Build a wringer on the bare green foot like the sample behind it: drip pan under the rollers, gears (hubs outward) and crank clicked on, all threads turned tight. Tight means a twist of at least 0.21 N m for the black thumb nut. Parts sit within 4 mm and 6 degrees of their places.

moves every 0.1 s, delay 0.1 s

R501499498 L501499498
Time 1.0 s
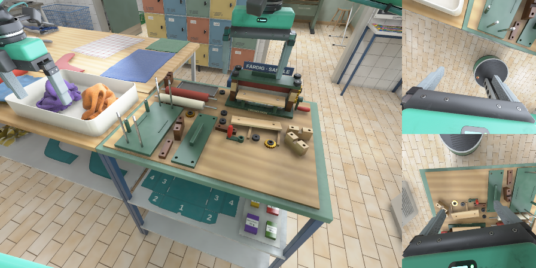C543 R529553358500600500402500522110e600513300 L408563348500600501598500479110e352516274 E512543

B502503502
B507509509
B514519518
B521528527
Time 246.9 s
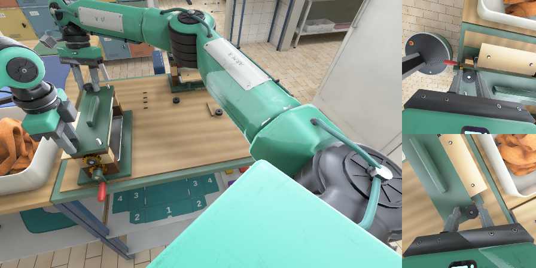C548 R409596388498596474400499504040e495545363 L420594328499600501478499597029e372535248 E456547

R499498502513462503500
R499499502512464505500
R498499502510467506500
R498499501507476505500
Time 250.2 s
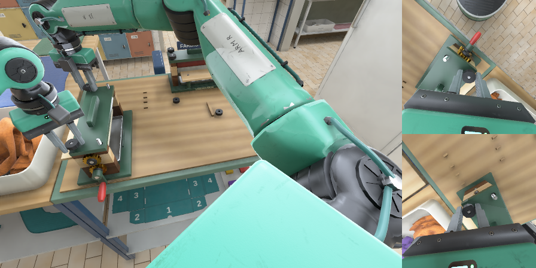C548 R407596390500600500597500475029e496530361 L419594328499600501420500441029e371548249 E456547

R501500498500559500500 L501499499500562501500
R501500498500559500500 L501499499500558501500e501504502
R501500498500559500500 L501499499500537501500
R501500498500555500510 L500499499500514501510
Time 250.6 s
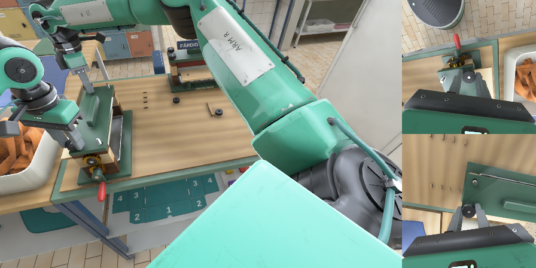C548 R407596390500600500546500411029e495526359 L420594328500600501403499523029e371550249 E456547

R501500498500536500509 L500499499500503501509
R501499499500511500500 L500500499500497500500
R500498499500478500500 L501500498500476500500
R500499499500452500500 L501499498500453500500e501497501
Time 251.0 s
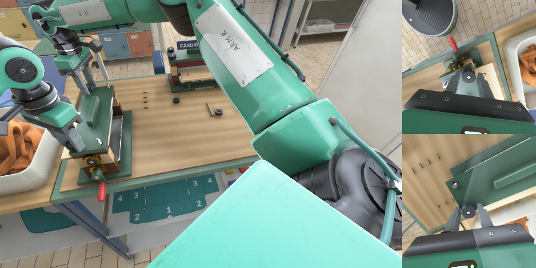C548 R407596390500600500496500400038e494524358 L419594328500600501406499534038e371550250 E456547

R501499499500440500500 L500499499501440500500
R501499499500439501500 L500499499501438500500
R501499499500438501500 L500499499501437499500e501497501
R501499499500438500500 L501499499500438499500
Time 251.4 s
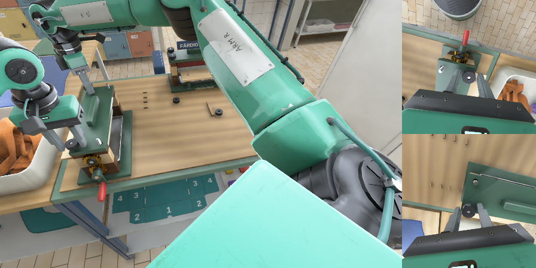C548 R407596390500600500566500425038e495528360 L419594328499600502408500460038e370549249 E456547

R501498499501437500500 L500499499500437500500
R500499499501437500500e497508501 L500499498500437500500e501496501
R501499499500437500500 L500499499500437500500
R500499498500438500500 L501499499501439499500e500495499
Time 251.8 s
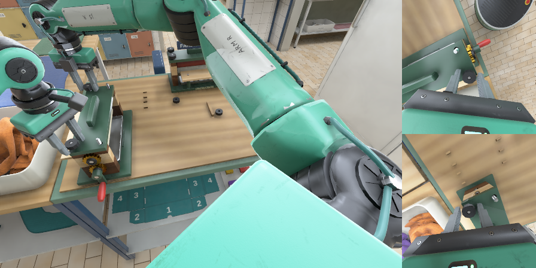C548 R407596390500600500600500504038e496531361 L419594328499600501474501403038e371547249 E456547

R501499498500438501500 L501500499501438499500
R501499498500438501500 L500499499500437499500
R501498499501438500500 L500499499500438499500e501494500
R500499499501438500500 L500499498500439500500
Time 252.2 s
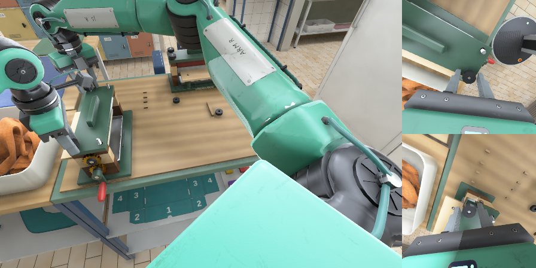C548 R408596390500600499560500580038e497534362 L419594328500600501559501419038e371545249 E456547

R500499499500438500500e496507499 L500498498500438500500
R501499499500439500500 L501499499500438499500
R501499499500438500500 L501499499501438499500
R501499498500438500500 L500500499501438500500e501495500
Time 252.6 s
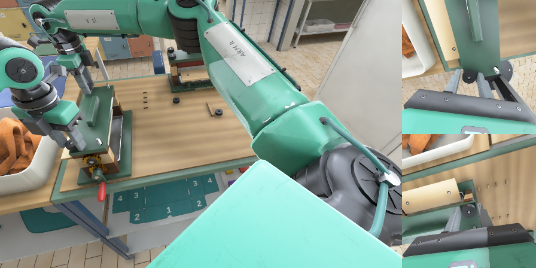C548 R407596390500600500475500597038e497536363 L419594328499600501600501495038e371542249 E456547

R500499498500437500500 L500499499500438500500
R501499499500437501500 L501499499500438499500e501493499
R501499499500438501500 L501499498501438499500
R501499499501438500500 L500499498501437500500
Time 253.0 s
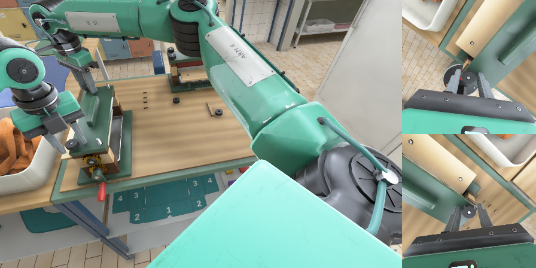C548 R407596390500600500409500541038e497538364 L420595328499600501568500574038e371540248 E456547

R500499498501437500500e495503498 L500499499500437499500e502493500
R500499498500437500500 L500499499500437499500
R500498499500438500500 L500498499501438499500
R501499499501442500462 L501499499501442500462e502492500
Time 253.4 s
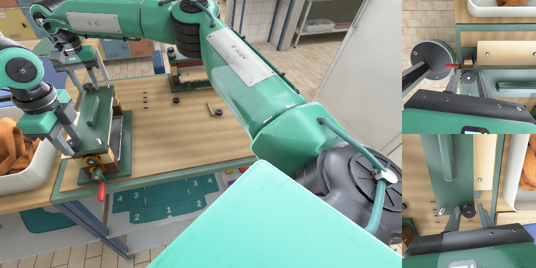C548 R407596390500600500411500455038e497539364 L419594328500600501484499599038e372536248 E456547

R501499499501463500500 L500500499500463500500
R501499498
L500499499
hold
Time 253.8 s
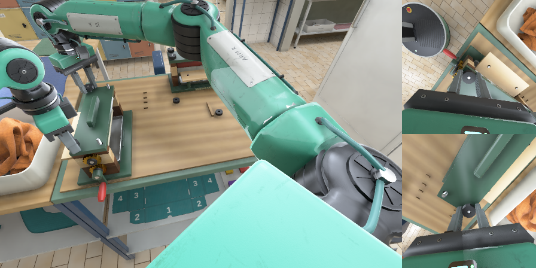C548 R407596390500600500448500415029e497541364 L419595328499600501435499576029e372534248 E456547

hold
R501499498500525500500 L501499499500525500500
R501499498500550500500 L501499499500550500500
R501499498499562500500 L501499499500562501500e499512503
R501499498499563500500 L501499499500563501500
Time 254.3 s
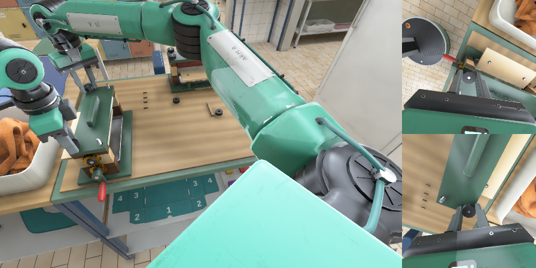C548 R407596390500600500423500437029e498540364 L420595328500600501463499593029e372536248 E456547

R501499498499562500500 L501499499500562501500e500509503
R501499498499563500500e494497497 L501499499500563501500
R500499498500563500500 L501499499499563501500
R500499498500562500500 L501499499499563501500e500507502
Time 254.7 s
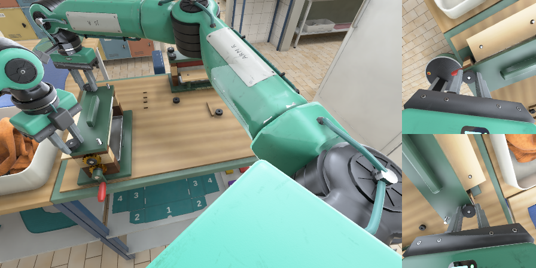C548 R407596390500600500402500521029e497539364 L420594328500600502549499587029e371539248 E456547

R500499498499562500500 L501499499499562501500
R500499498499563500500 L501499498500562501500
R500499498500563500500e494496496 L501499498500563501500e500508502
R500499498500563500500 L501499498500563501500
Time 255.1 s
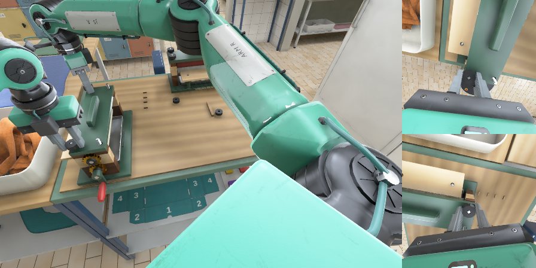C548 R407596390500600500455500589029e497537363 L419594328500600502599500517029e371542248 E456547

R500499499499562500500 L501499498500563502500
R500499499499562500500 L501499499500563502500e501504502
R500499499499563500500 L501499499500562502500
R500499499500563500500e494495495 L500499499500562501500
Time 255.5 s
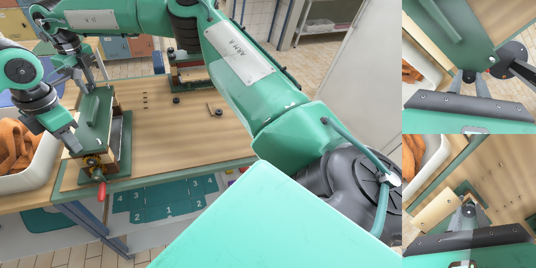C548 R407596390500600500541500591029e497534362 L420595328500600501574501433029e371545249 E456547

R500500499500563500500 L500499499500563501500
R500500499500562500500 L500499499501563501500
R500500499500563500500 L500499499501563501500e500506501
R500500499500563500500 L500499499500563501500
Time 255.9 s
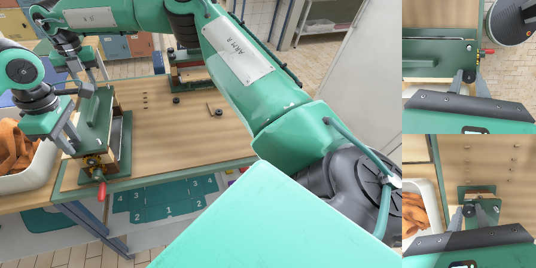C548 R407596390500600500597500525029e496532361 L419595328500600501495501400029e370547249 E456547

R501500499500562500500 L500499499500562501500e500502500
R501500499500561500500 L500499499500561501500
R501500499500563500500e494494494 L500499499500563501500
R501500499500562500500 L500499499500562501500
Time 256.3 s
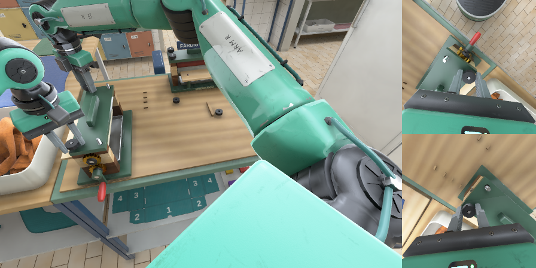C548 R407596390500600500580500440029e495529360 L419595328500600501419500442029e370548249 E456547

R501500498500563500500 L500499499500563501500e501503502
R501500498500559500510 L501499499501559501510
R501500498500539500500 L501499499501539501509
R501499499500512500500 L501499499500512501500
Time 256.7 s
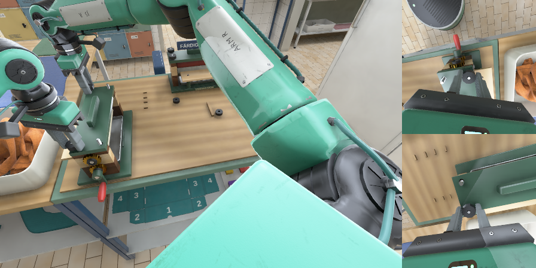C548 R407597390500600500506500400039e494526358 L419595328500600501403500524030e370550249 E456547

R501498499500478501500 L500499499500479501500e501498501
R501498499500453501500 L500499499500453500500
R501498499500440500500 L501500499500440499500e501497501
R501499499501438500500 L501500499501437499500
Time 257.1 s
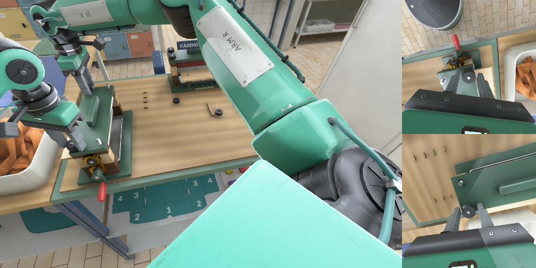C548 R407596390500600500525500403039e495526359 L419595328499600501400499506038e370550249 E456547

R500500499501438500500 L500499499501437500500
R500499499500438500500 L500498498500438500500e501497501
R500498498500438500500 L500499499500439499500
R501499499500438500500 L500499499500438500500e500495499
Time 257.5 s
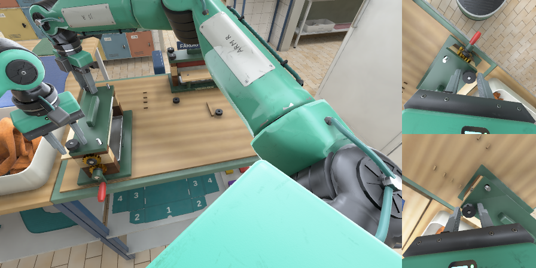C548 R407596390500600500591500459039e495530360 L420595328499600501433501426038e370548249 E456547

R501499499501438500500 L500500499500438500500
R501499499500438501500e497508501 L501499499500438500500
R501499498500439501500 L501499499501438499500e500496499
R501499499500438500500 L501499499501438499500
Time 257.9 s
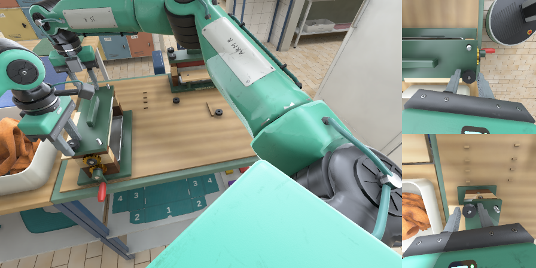C548 R407596390500600500589500545039e496533362 L419595328499600501516501401038e371547249 E456547

R500499498501438500500 L500499498500438499500
R500499498501437500500 L500499498500438499500e501497501
R500499499500438500500 L500499499500438500500
R501499499500438500500 L501499499500437500500e502493501
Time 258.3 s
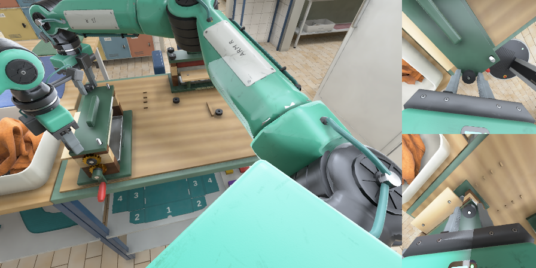C548 R407596390500600500532500595039e497535363 L420595328500600501580501441038e371545249 E456547

R501499499500438501500 L501500499500437499500
R501498499500438501500 L500499499501438499500
R501498499500438500500e496505499 L500498498501439500500e501494500
R500499498501438500500 L500499498500439500500
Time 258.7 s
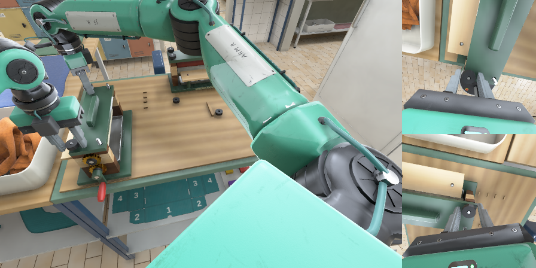C548 R407596390500600500437500578039e497538363 L420595328500600501593500537038e371542248 E456547

R501499498501437500500 L501499499500437499500e502492500
R501500499500437500500 L501500499501437499500
R501499499500438500500 L500498499501438500500
R500498498500438500500 L500499499500438499500e502494501
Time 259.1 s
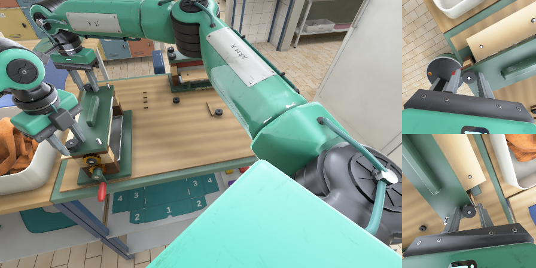C548 R407596390500600500400500500039e497539364 L420595328499600501530499595038e371538248 E456547

R500499498501438500500 L500499499500438499500
R500499498501442500461 L501499498501442500462e502492500
R501499499500463500500 L501499498501463500500
hold
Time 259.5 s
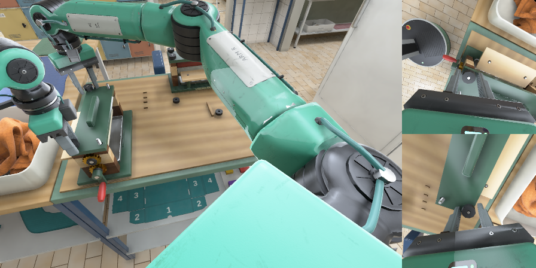C548 R407597390500600500436500423033e497541364 L420595328499600501447499585038e372535248 E456547

hold
hold
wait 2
L500499499500500500500
R501498499500504500500 L500499499500504500500
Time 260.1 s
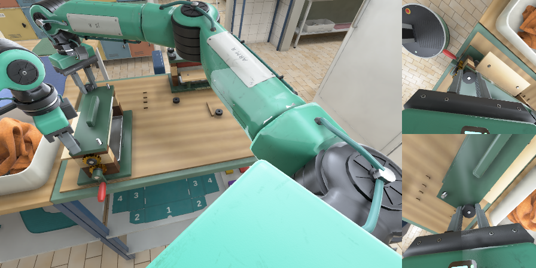C548 R407597390500600500446500416028e497541364 L420595328499600502437498577028e372535248 E456547

R501498498500525500500 L500499499500525500500
R501498498500547500500e496496497 L500499499500547500500e499507502
R501498498500558500500 L500499499499559501500
R501498498500561500500 L500499499499562501500
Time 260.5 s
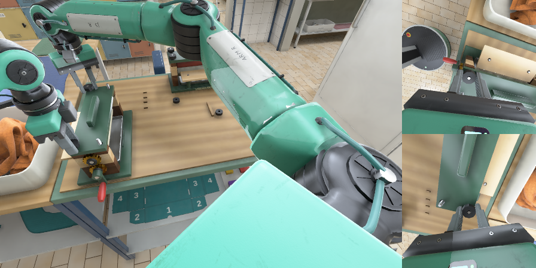C548 R407597390500600500421500439028e497541364 L420595328500600502466498594028e372536248 E456547

R501498498500562500500 L500499499500563501500e499510502
R501498498500561500500 L500499499500562501500
R501499498499561500500 L500499499500562501500
R501499498499561500500 L500499499499563501500e500508502
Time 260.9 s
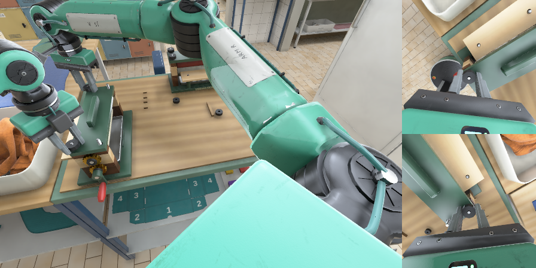C548 R407597390500600500405500532028e497539364 L420595328500600502561499579028e371540248 E456547

R501499498500560500500e495495496 L500499499499562501500
R501499498500560500500 L500499499500561501500
R501499498500562500500 L500499499500562501500
R501499498500562500500 L500499499500563502500e500505501
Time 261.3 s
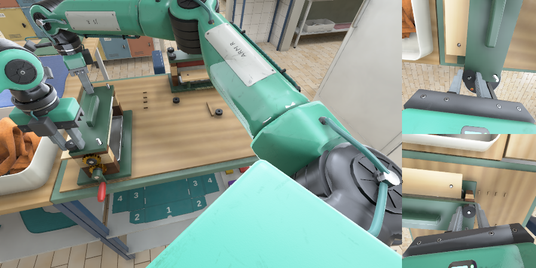C548 R407596390500600500463500593028e497536363 L420595328500600501600500503028e371543248 E456547

R501499498500561500500 L500499499500562502500
R501499498499560500500 L500499499501562501500
R501499498499561500500 L501499499501562501500e500505501
R500499498499562500500 L500499499501562501500
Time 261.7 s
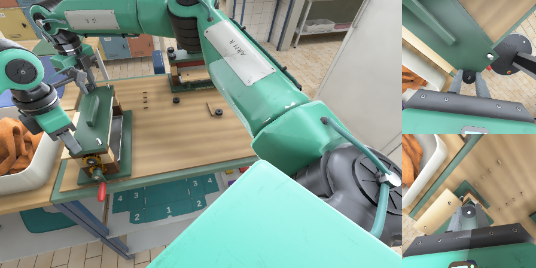C548 R407596390500600500548500588028e497535363 L419595328500600501565500424028e371545249 E456547

R501499498499562500500e493494495 L501499499501563501500
R501499498499561500500 L501499499501563501500
R501499498499562500500 L501499499501563501500e500505501
R501499498500561500500 L501499499501562501500
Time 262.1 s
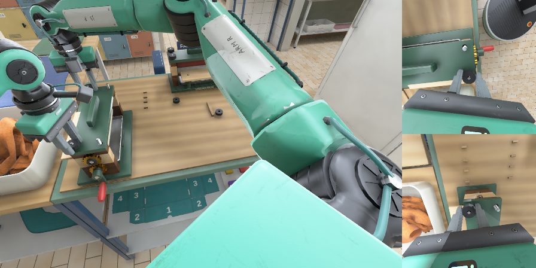C548 R407597390500600500598500519028e496531361 L420595328500600501482501402028e371547249 E456547

R501499498500561500500 L501499499501562501500e501503502
R501499498500561500500 L501499499500563501500
R501499498500561500500 L501499499500563501500
R501499498500561500500 L501499499500562501500e501505502
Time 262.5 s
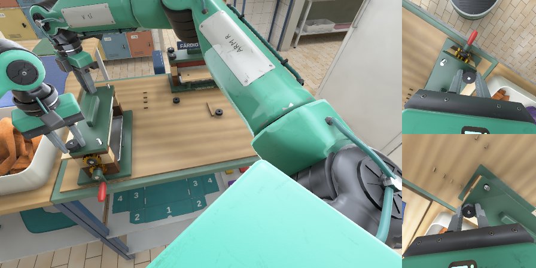C548 R407597390500600500578500437028e495529360 L420595328500600501412500453028e371549249 E456547

R501499498500562500500 L501499499500562501500
R501499498500558500510 L500499499500559501510e500501500
R501499498500537500500 L500499499500538501500
R501499498500512500500 L501499499500512501500
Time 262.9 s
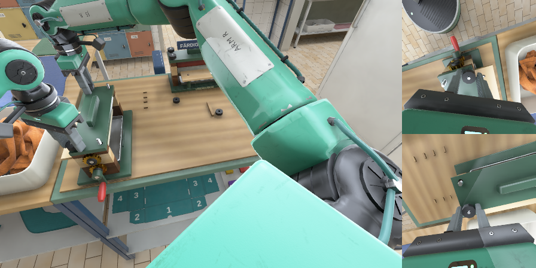C548 R407597389500600500506500400038e494526358 L419595328500600501406500534038e370550249 E456547

R501499499500481500500 L501499499500480500500
R501499500500456500500 L500499499500456500500
R501499500500444500500 L500499499501443500500e500499500
R500499499500442501500 L501499499501440500500
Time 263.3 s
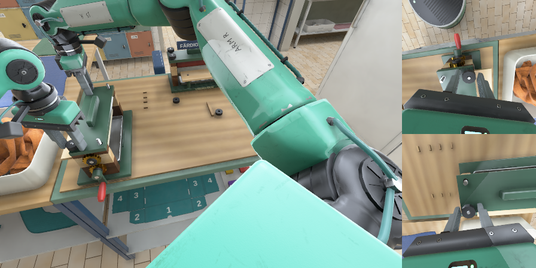C548 R407597390500600500540500408038e495527359 L419595328500600501400500499038e371550249 E456547

R500499498500443501500 L500499498500441500500e500495499
R501499498500442500500 L500500498500441499500
R501499499501442500500 L500499499500441499500
R500498499501442500500e497507501 L500499499500441500500e502497500
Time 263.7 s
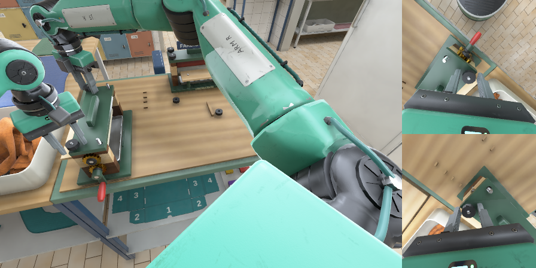C548 R407597390500600499594500467038e495530361 L419595328500600501434501425038e370548249 E456547

R501499499500442500500 L500499499500441500500
R501499498500443500500 L501498499501441500500
R501499499500443501500 L501499499501442499500e501497501
R500499499500442501500 L501499499500441499500
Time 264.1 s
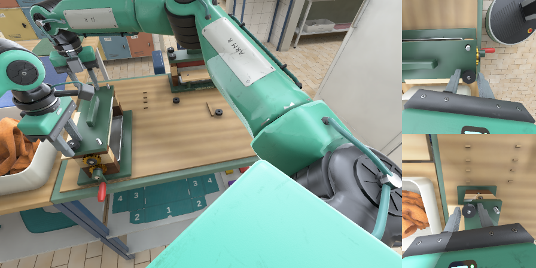C548 R407597390500600500588500547038e496533362 L420595328499600502513502401038e370547249 E456547

R501499499501443500500 L500499498500441499500
R501499498501443500500 L500499498500441500500e502496502
R500499498500443500500 L500499499500442500500
R500499499500442500500e496506499 L501499499500441500500e502494500
